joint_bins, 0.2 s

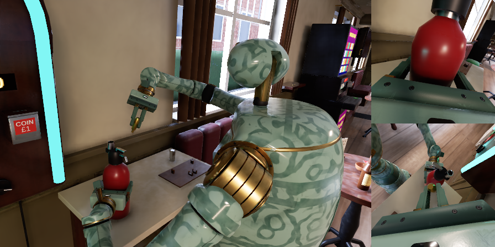R joints 98 39 -77 90 -87 91 75, 493 -85 341, -7 64 -77, 79 51 35, 17. L joints 38 31 -56 86 -40 30 -113, 515 7 123, 37 -93 0, -93 -37 0, 93. Torso joints 383. Base. Camera 3 649 647, 35 -88 -32, -92 -38 6

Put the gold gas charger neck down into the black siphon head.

135 93 122 89 129 137 169 22 128 128 128 128 128 128 128 192 128 128 128 128
